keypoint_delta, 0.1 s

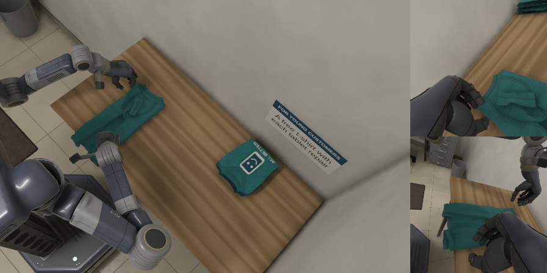R -242 1259 456, -11 99 -6, -20 4 98, 22, tips 15 29 125, 21 65 125, 4 65 125, -13 66 122, -28 68 109. L -188 1272 740, 7 100 -4, -93 5 -35, 23, tips 15 -28 124, 21 -66 125, 4 -66 126, -13 -66 121, -27 -68 109. Base. Camera 2163, 9 92 39, 100 -10 0

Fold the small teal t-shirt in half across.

R522497501488499506498499499t500500500i500500500m500500500r500500500l500500500 L500499505507500497494501503t500500500i500500500m500500500r500500500l500500500 B500500500
